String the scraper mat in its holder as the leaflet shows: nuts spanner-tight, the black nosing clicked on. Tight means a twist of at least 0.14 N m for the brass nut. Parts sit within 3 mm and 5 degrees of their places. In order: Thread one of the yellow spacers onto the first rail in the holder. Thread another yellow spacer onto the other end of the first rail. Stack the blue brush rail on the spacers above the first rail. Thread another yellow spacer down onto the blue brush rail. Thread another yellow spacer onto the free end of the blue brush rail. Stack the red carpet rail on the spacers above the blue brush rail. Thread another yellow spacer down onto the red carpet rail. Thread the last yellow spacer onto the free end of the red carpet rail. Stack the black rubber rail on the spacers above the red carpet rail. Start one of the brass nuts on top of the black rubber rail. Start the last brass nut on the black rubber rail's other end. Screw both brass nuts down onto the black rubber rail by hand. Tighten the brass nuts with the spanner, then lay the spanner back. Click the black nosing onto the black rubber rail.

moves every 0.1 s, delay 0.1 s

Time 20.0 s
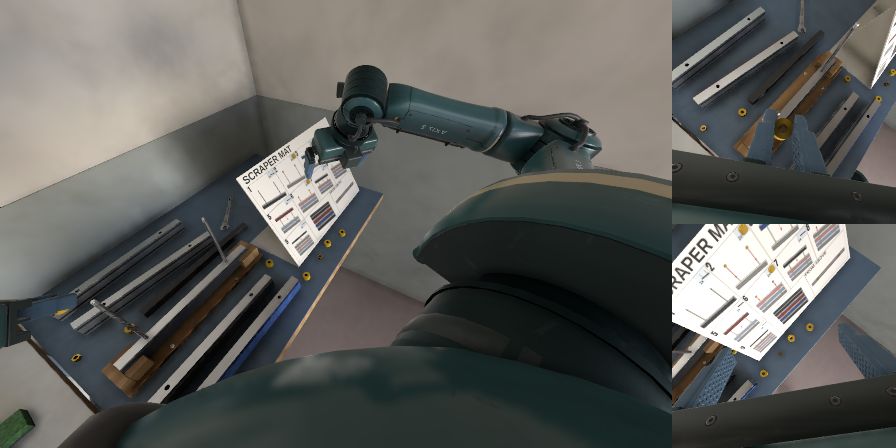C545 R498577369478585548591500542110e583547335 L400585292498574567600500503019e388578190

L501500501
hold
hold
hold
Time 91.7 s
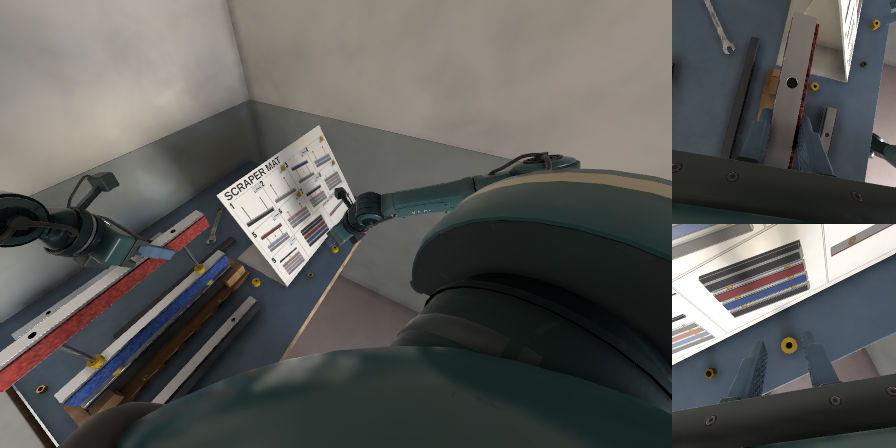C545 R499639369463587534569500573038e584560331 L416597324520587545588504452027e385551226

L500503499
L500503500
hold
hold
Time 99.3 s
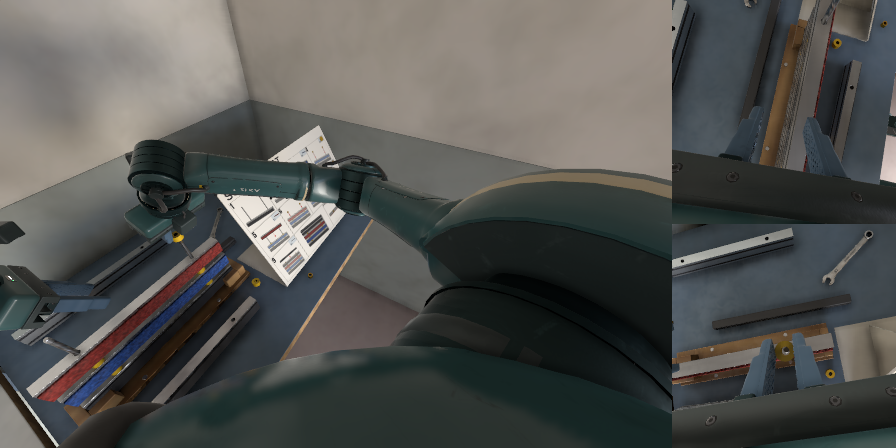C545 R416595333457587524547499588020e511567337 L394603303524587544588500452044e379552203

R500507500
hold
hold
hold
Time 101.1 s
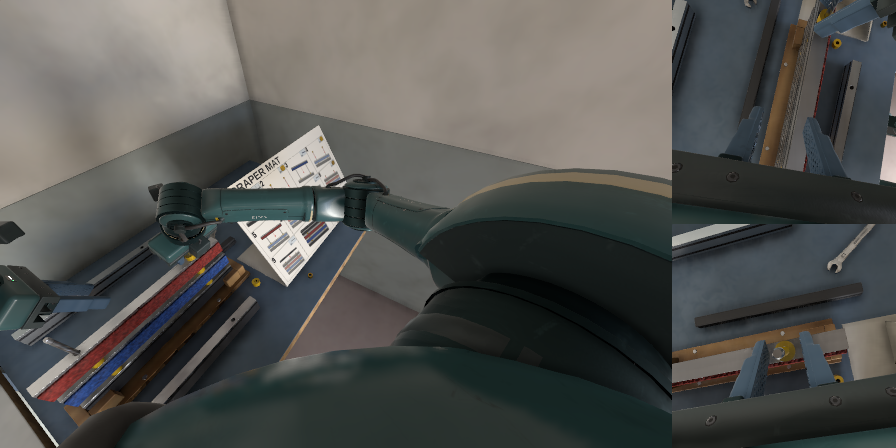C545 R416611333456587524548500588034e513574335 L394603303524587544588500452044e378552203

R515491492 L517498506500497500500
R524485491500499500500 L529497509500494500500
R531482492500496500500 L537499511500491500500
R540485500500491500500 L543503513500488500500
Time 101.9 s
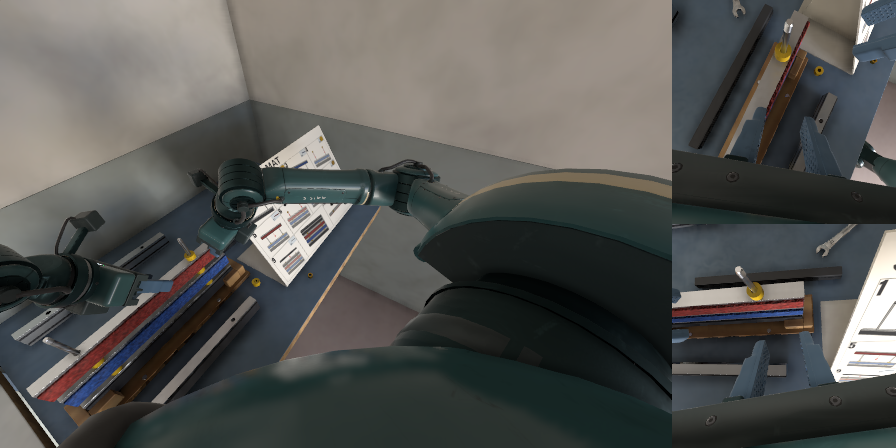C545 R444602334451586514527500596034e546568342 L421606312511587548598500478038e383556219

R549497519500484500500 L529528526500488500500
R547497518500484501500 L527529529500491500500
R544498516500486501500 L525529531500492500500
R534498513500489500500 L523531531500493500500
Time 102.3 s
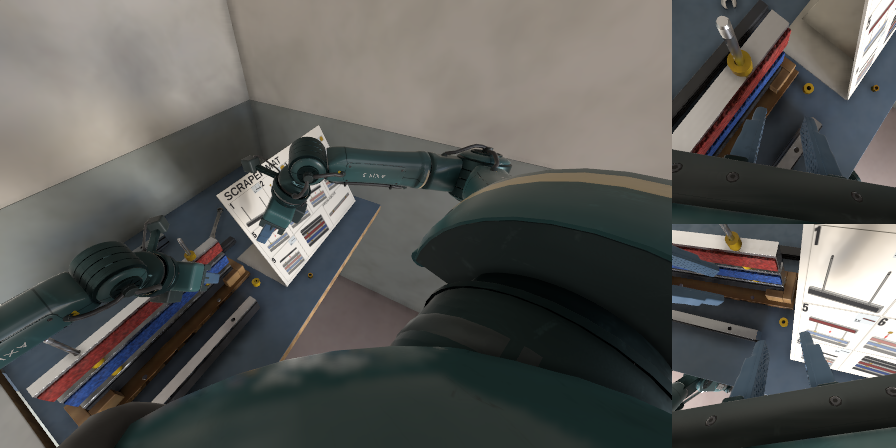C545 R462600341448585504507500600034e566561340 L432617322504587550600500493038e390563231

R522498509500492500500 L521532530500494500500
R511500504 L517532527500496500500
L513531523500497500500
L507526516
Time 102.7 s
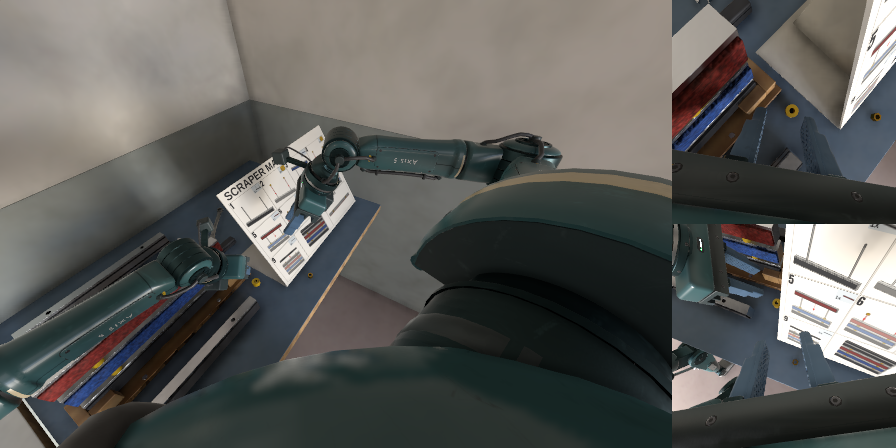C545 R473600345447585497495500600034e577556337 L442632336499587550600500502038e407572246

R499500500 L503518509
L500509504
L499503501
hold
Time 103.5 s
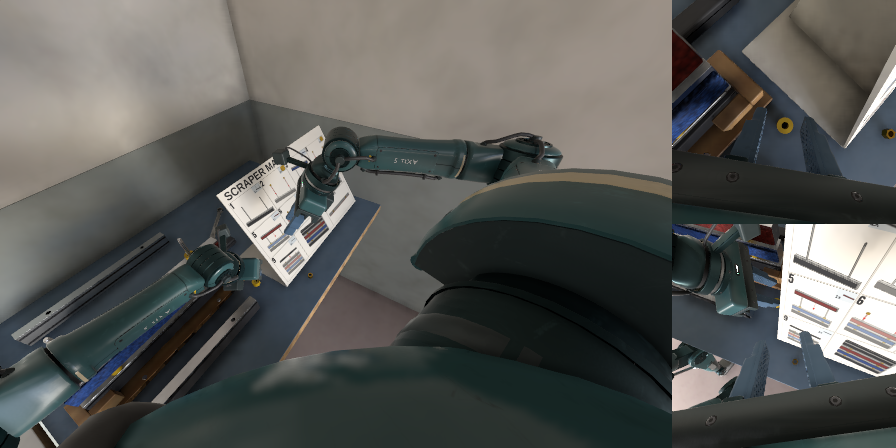C545 R473600345448585497495500600034e577556337 L445642340499587550600500502038e412576248

L502522501
L501518502
L501513502
L500506501
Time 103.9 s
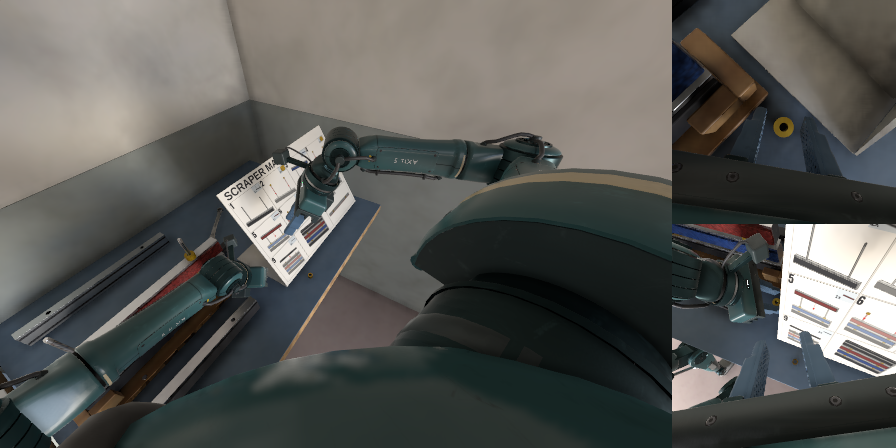C545 R473600345448585497495500600034e577556337 L445649341498587550600500503038e415579248

hold
hold
L500501500500500500477
hold
hold
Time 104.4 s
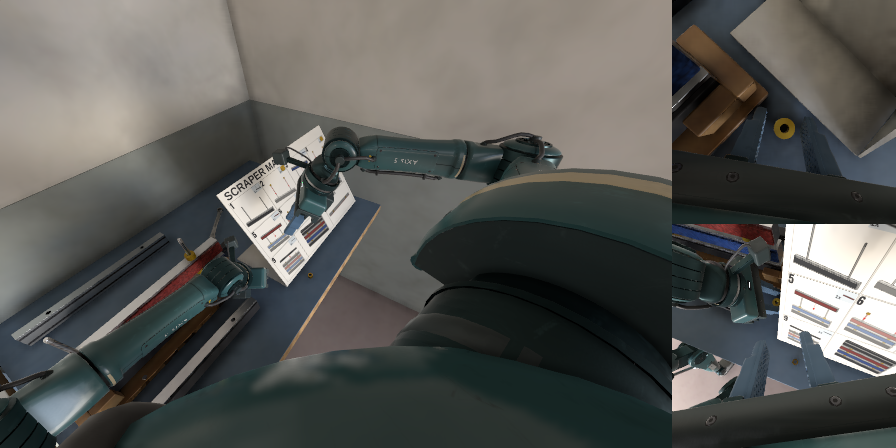C545 R473600345448585497495500600034e577556337 L445650341498587550600501503029e416579248

hold
L501501500
hold
L501501500500500500495
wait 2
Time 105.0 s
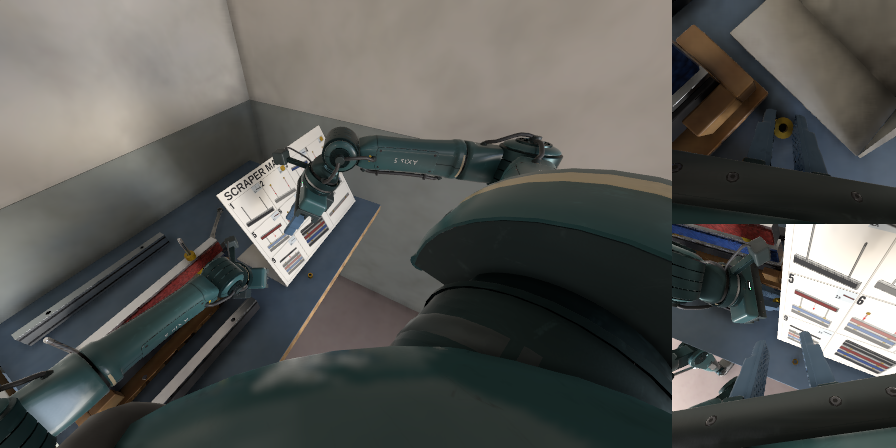C545 R473600345448585497495500600034e577556337 L446650341498587550600501503019e416580248

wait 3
L500492500e495493501
L499482499
L494469496
L489461492
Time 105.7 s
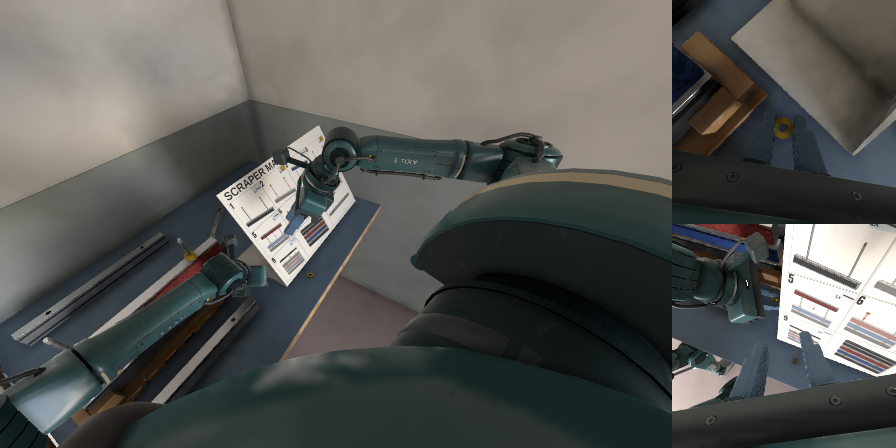C545 R473600345448585497495500600034e577556337 L445645340498587550600501503019e412576248

L484455488
R499500499500499500512 L481454485500501499500
R495503492501496500500 L479456482
R489506484502493500500 L478457479
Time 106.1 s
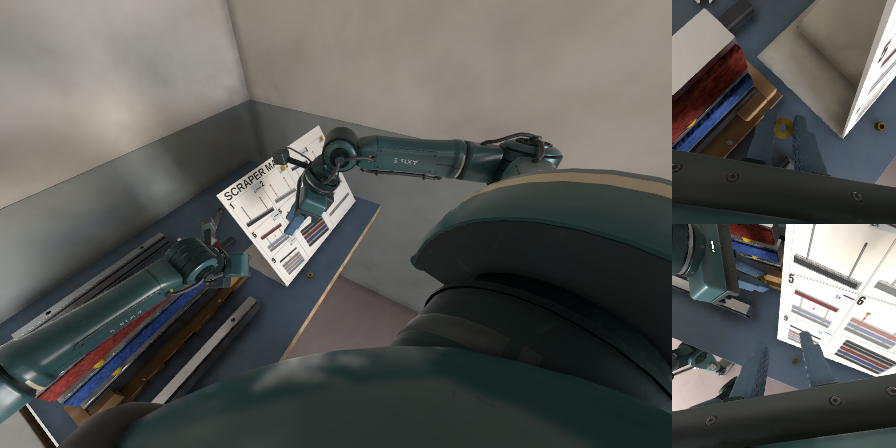C545 R473600345448585497493500600042e576556337 L438626335499586550600500503019e399567241

R481510472503489500500 L477459476
R475513463504486500500 L476462474
R471514458504484500500 L475465471e475479470
R470514456504483500500 L475468467e476479466
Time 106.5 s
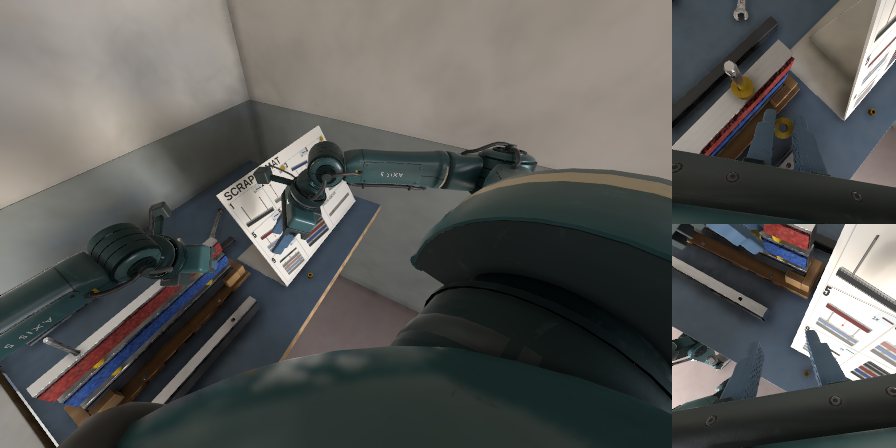C545 R464605331448585492476495597046e565564340 L428609324499586550600500503019e388558230

R470515455504484501500 L475472464
R470516455504484501500 L475476461
R470515455504484502500e459518499 L474480459
R470515456504485502500 L474485457
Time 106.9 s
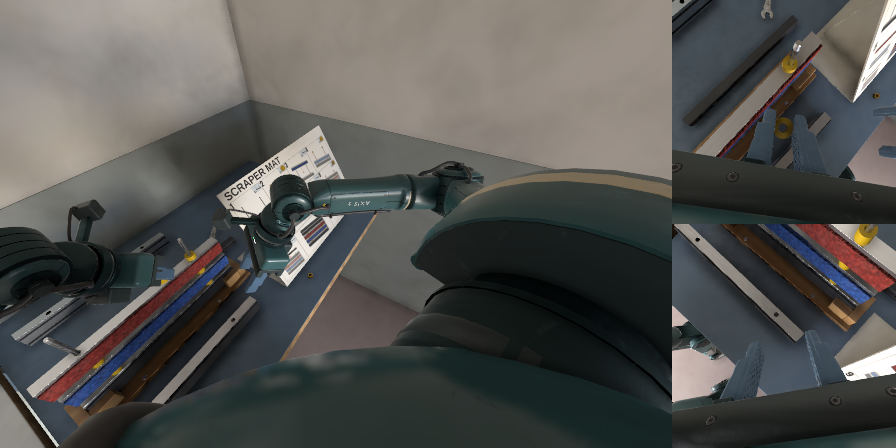C545 R451611312450585484453489587046e548573340 L417597308499586550600500503019e380552212

R470515456504486502500 L474488456500500500500
R470515456503486502500 L474491455
R470514456503485502500 L473494455
R470515456503485503500 L472496457e503487444
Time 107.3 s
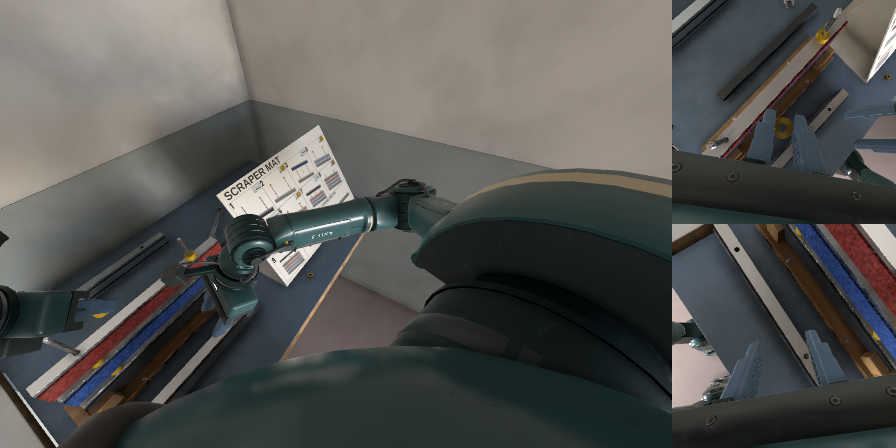C545 R440617295452585479437484576046e534579337 L407592291499586550600500503019e378549194

R470515456503485503500 L469498462
R471517457503485503500 L469500470
R471520461502487503500 L477504488
R474524468502489502500 L487505505
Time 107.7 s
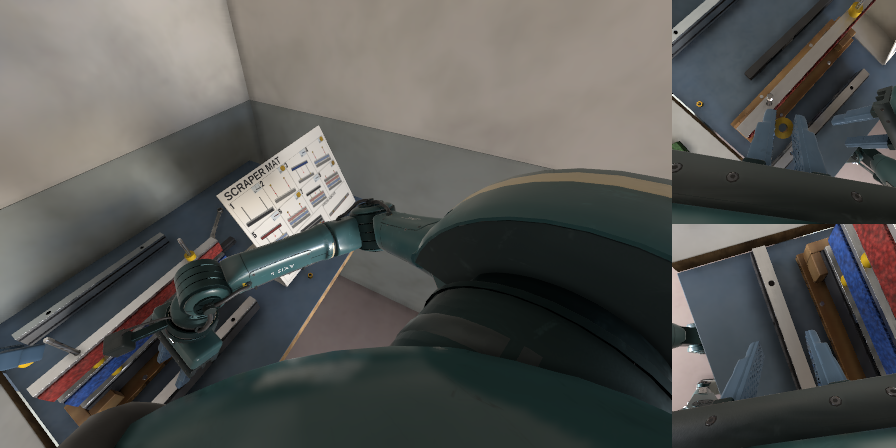C545 R425625273454584471421477557046e513585327 L393592274499587550600499503019e380545172

R482523481501492502500 L495504508
R490519492
R496510498500499501500 L501500500
R499503500
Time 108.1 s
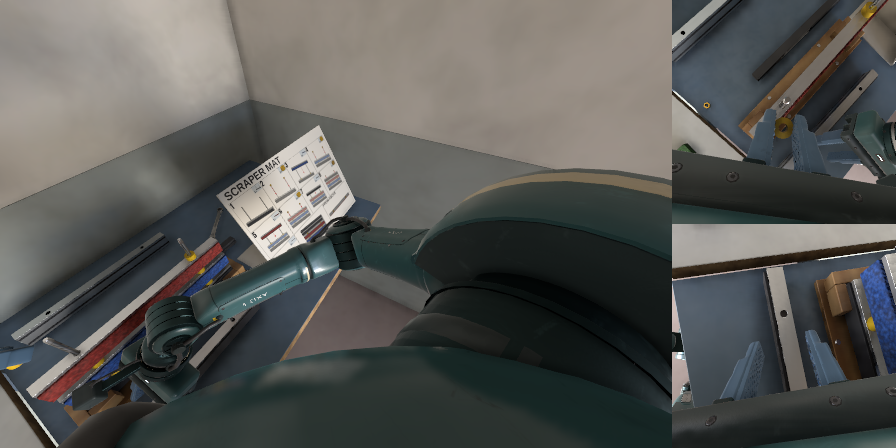C545 R418633266456584468417475549046e508587322 L391593276499587550600499503019e380546174

L500500501
hold
hold
hold
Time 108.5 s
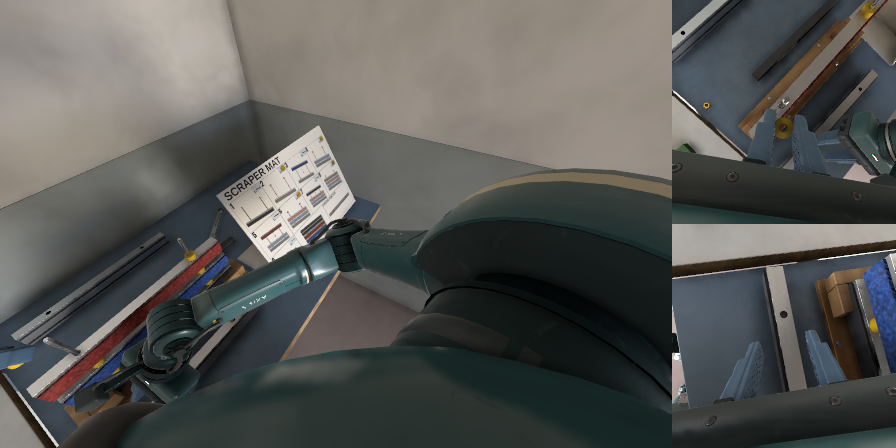C545 R418634266455583468417474549046e507587322 L391593276499587550600500503019e380546174

L500500506
L500501512
L500502516
L500503515501500501500
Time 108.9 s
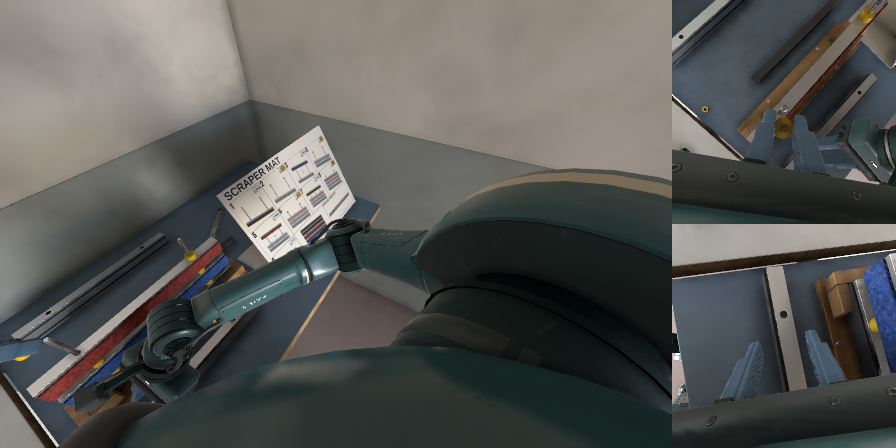C545 R418634266455583468417474549046e507587322 L391593279499587550600500503019e379546176

L500504511
L500506508
L500507504
L500507501
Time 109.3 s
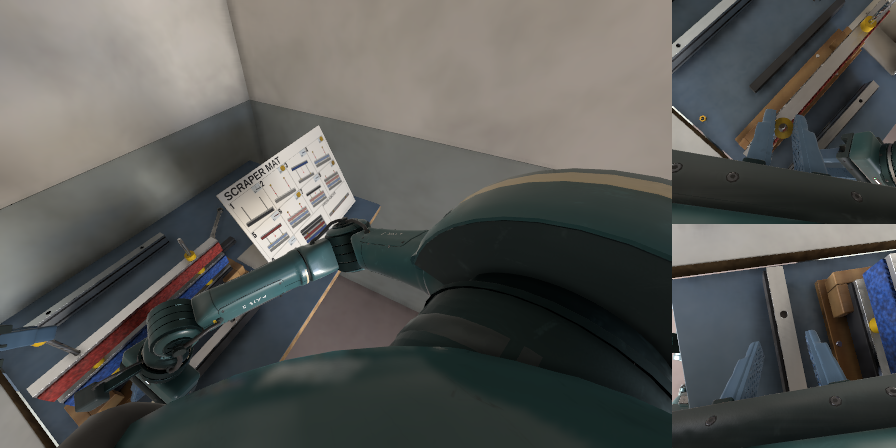C545 R418634266455583468417474549046e507587322 L391595284498586550600500503019e378548181

L499506500
L499505500
L500503500
hold
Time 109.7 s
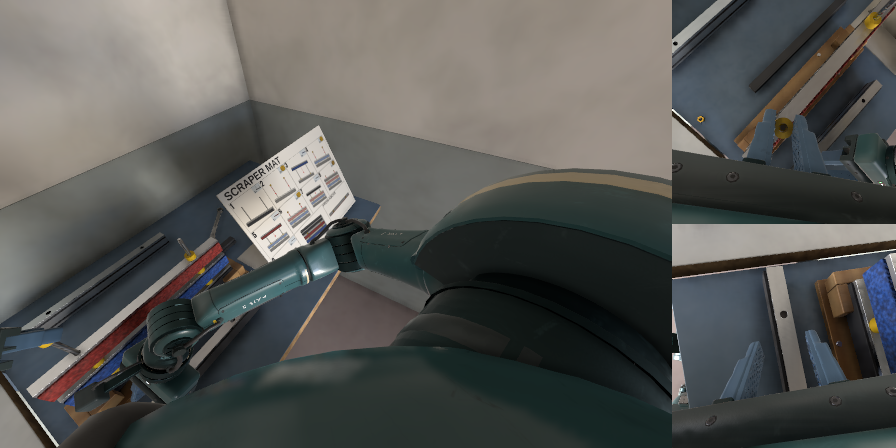C545 R418634266455583468417474549046e508587322 L391598284498586550600500503019e379549182

hold
hold
L500513500
L500526500499499500500
L499529500
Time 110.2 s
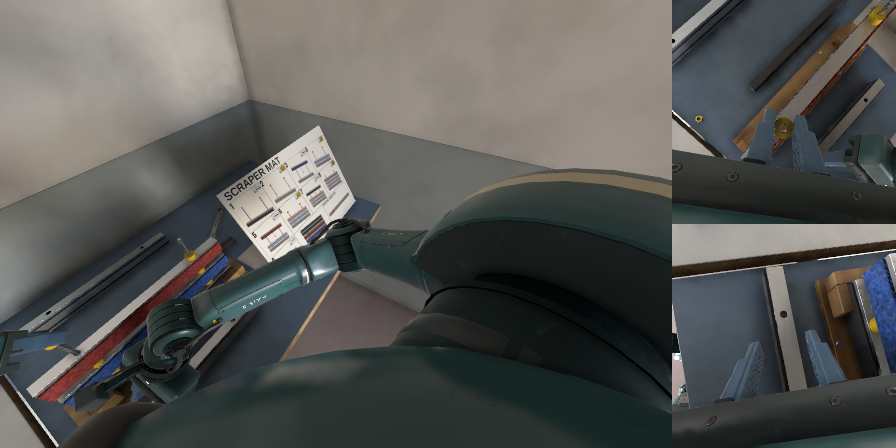C545 R418634266455583468417474549046e507587322 L391603284498587550600500503019e379551182

L500524500500500500500
L500518500
L500511500500500500515
L500506500
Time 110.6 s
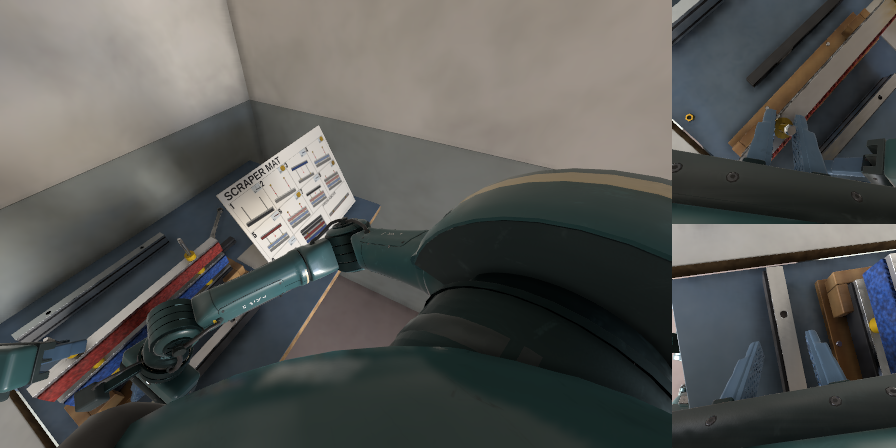C545 R418634266455583468417474549046e508587322 L391611284498587550600500503021e379554183

hold
hold
hold
hold
R499506498
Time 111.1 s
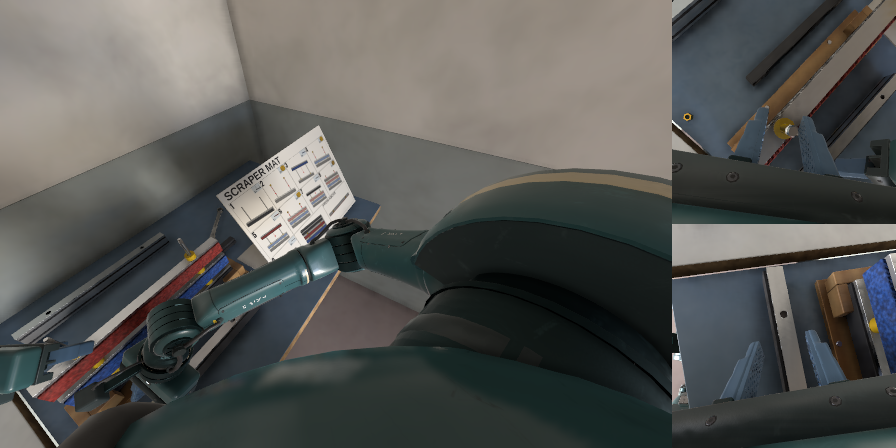C545 R418634266455583468417474549046e507587322 L391612284498587550600500503034e379554183

R498513497500501499500
R497517499
R496518501
R496519503
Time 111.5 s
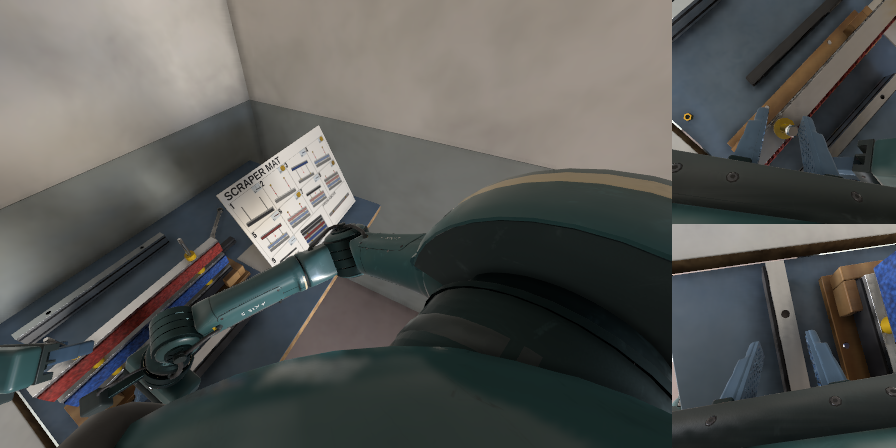C545 R417640265456584468417475549046e507589320 L391612284498587550600500503034e379554183

R496517503
R497513502
R498509501
R499505500
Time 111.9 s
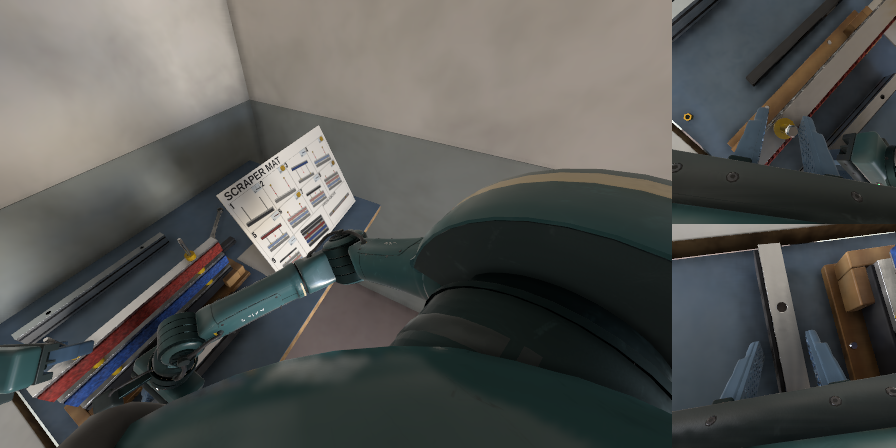C545 R415647266456584468417475549046e506591317 L391612284498587550600500503034e379554183

hold
hold
R500500500500500500460
R500500501500500500460
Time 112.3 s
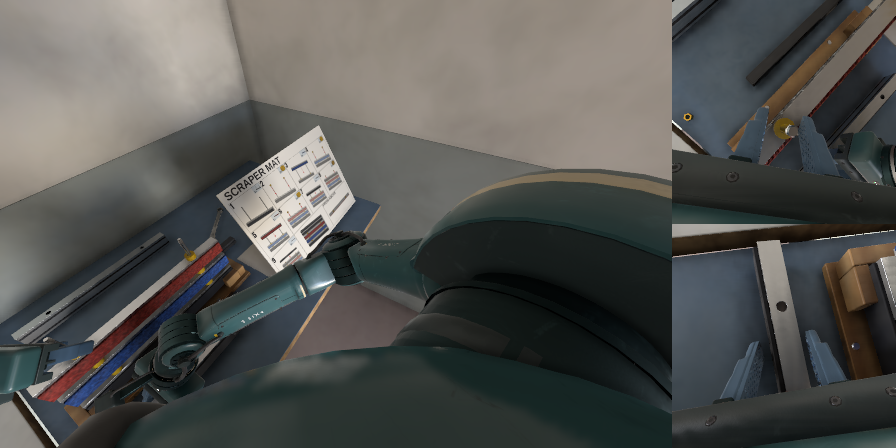C545 R415647266456584468417475549044e506591317 L391612284498587550600500503034e379554183

R500500501500500500461
hold
hold
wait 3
R500493500 L500496492
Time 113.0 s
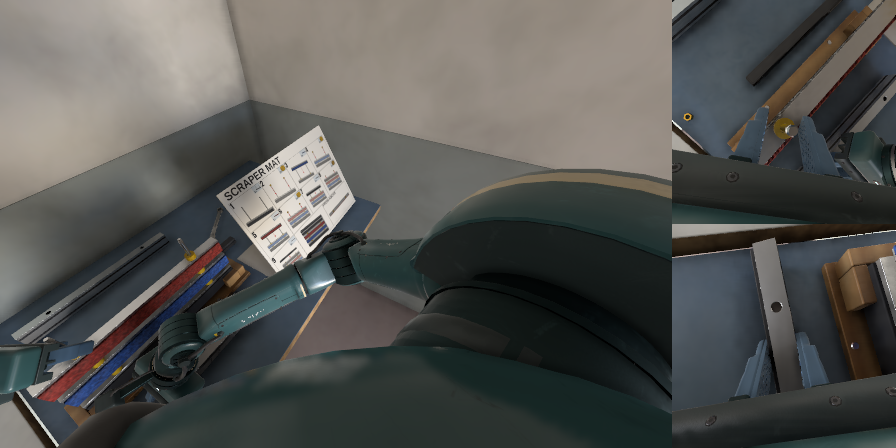C545 R415647266456584468417475549027e506591317 L391612284498587550600500503034e379554183

R500484500 L500491484
R499473500 L499484476
R499466501 L496482470
R497458504500499499500 L485486466
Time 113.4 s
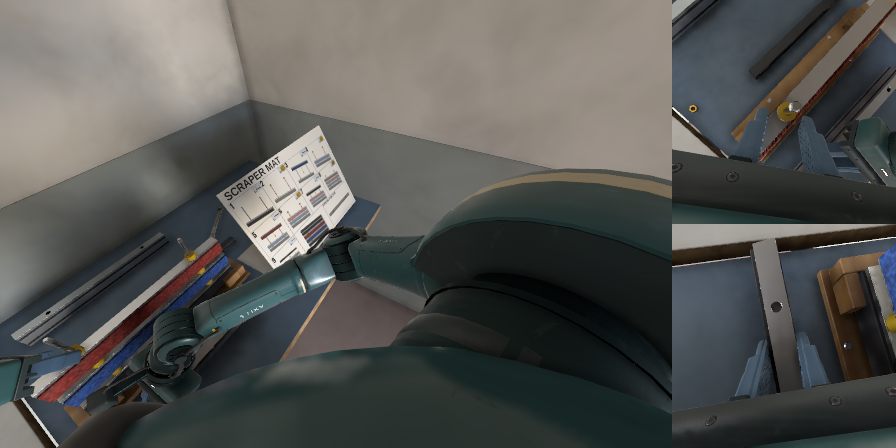C545 R415639266456584468417475550027e506588320 L391607276498587550600500504034e381550172

R495452506499499497500 L473492464
R494449508498499495500 L466496465
R493449509497498494500 L466499469
R492449509497498495500 L474499477
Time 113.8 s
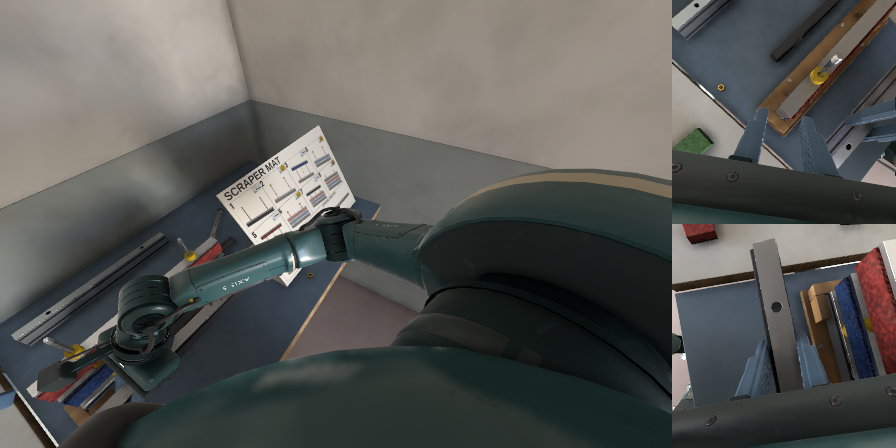C545 R413619269460585465415481549027e500578325 L379604261498587550600500504034e386545158

R491450509497499495500 L483500485500500501500
R491450509497499494500 L491500493
R490451510497498493500 L497500498500500500500
R487457515497498493500
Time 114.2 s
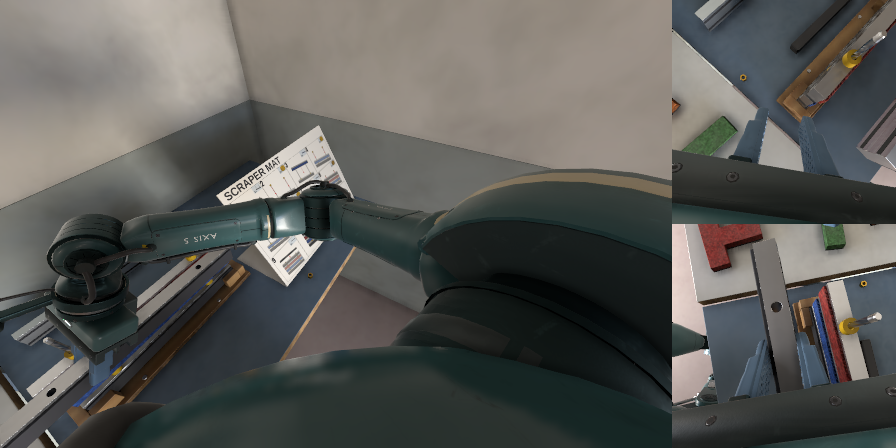C545 R409597273468586460413490548027e492565326 L373604256498587550600500503034e388544155

R486466519497499493500
R490486515498499495500
R495504509
R498508504500500499500
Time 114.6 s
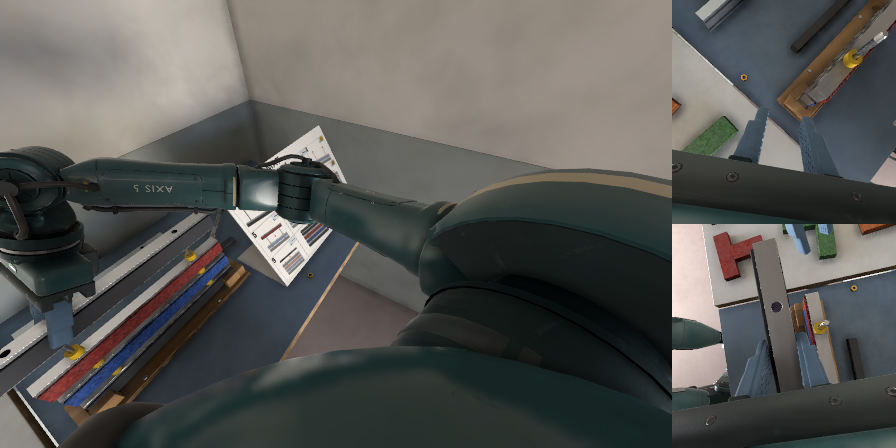C545 R404587280477586455411500546027e487559324 L373604255498587550600500503034e388544155

hold
hold
hold
R494500506502501499500
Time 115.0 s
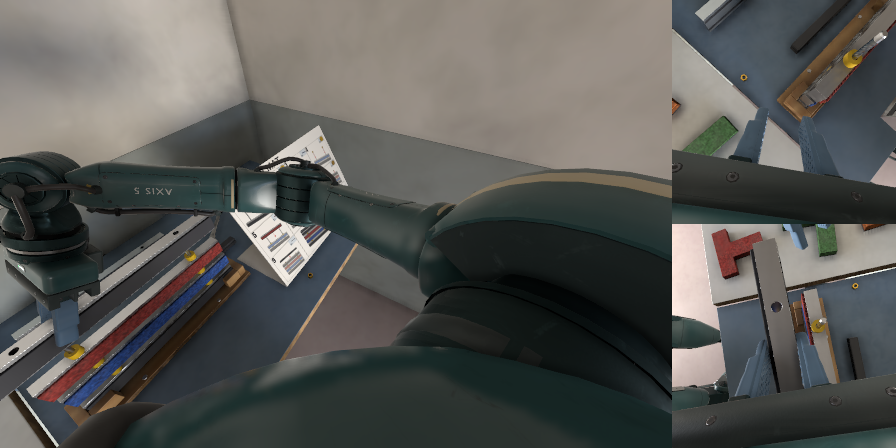C545 R404589280477586455411501546027e487559324 L373604256498587550600500503034e388544155

R487500512
R483500515501501499500
R483501516501501499500
R486503513
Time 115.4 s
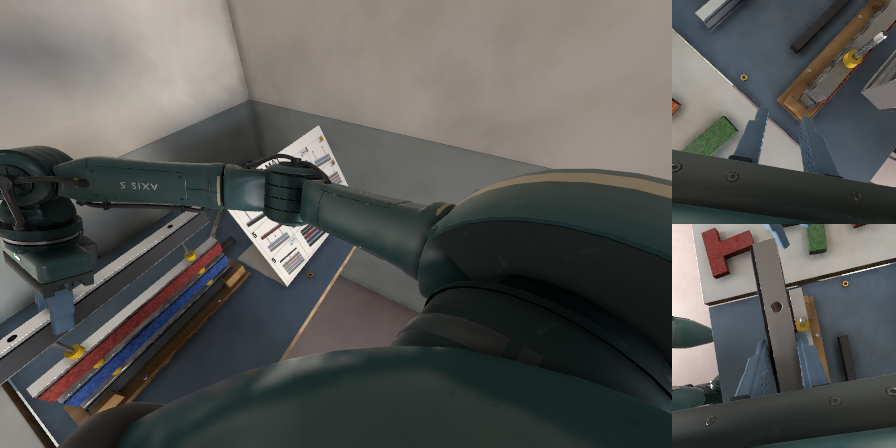C545 R397589286478587456412501547027e483556320 L373604256498587550600500503034e388544155

R490504509
R495506505
R499506502
R500507500
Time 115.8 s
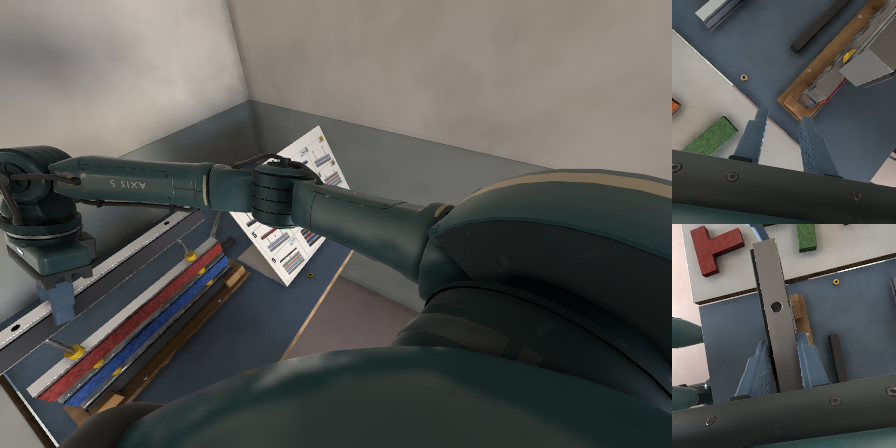C545 R395591289478587456412501547027e481555319 L373604256498587550600500503034e388544155

R500506500
R500503500
hold
hold
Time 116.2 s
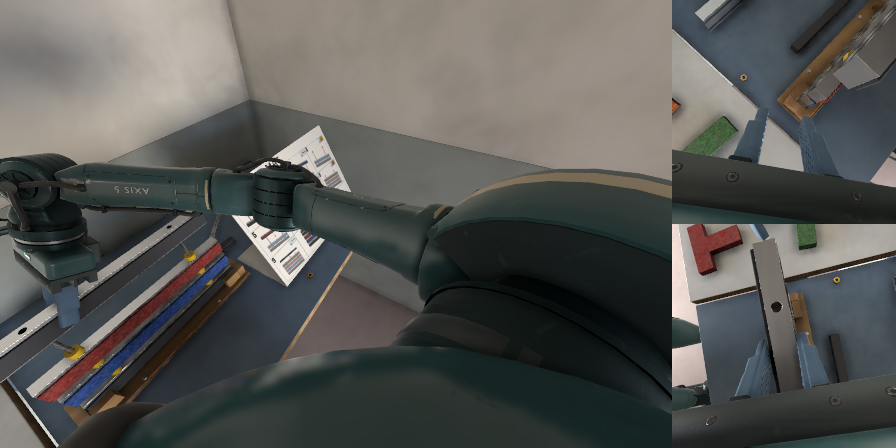C545 R395594289477587456412501548027e481557318 L373604256498587550600500503034e388544155

R501500499502500501500
R502500497503500502500
R502501497503500502500
R501503498503500501500
